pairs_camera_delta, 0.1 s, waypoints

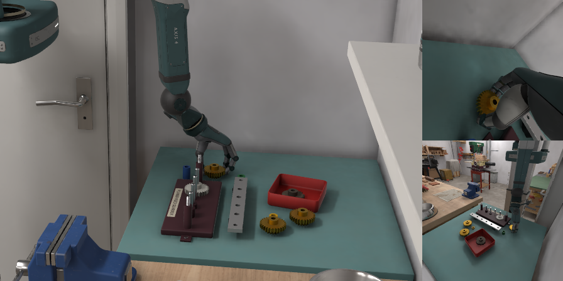R 9 76 1852, -3 93 37, 94 -10 33, 47, tips 15 15 125, 21 76 126, 4 76 125. Camera 775, 3 -93 -37

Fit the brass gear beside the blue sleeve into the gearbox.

position x=+2 y=-52 z=-31 rotation rx=-0.1 ry=+0.1 rz=-0.1 grip=-15 thumb thumb_x=+1 thumb_y=+16 thumb_z=-2 index index_x=+0 index_y=-10 index_z=-1 middle middle_x=+0 middle_y=-6 middle_z=-1
